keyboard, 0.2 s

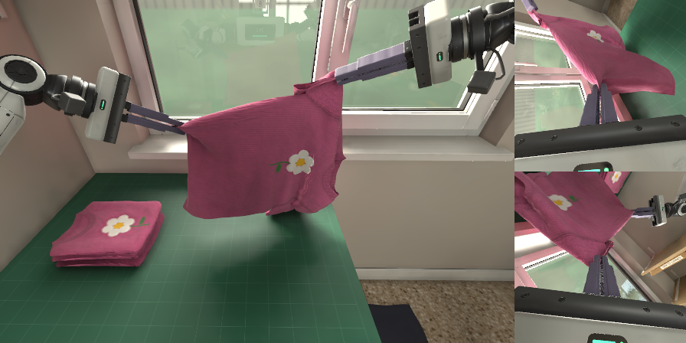R 170 117 496, -79 41 46, -58 -74 -34, 3. L -175 230 499, 76 50 42, -27 83 -49, 4. Base. Head 0 35. Camera 1321, 0 57 82, 100 0 0

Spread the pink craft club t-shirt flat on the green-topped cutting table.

R> f2 x3 L> f4 x4
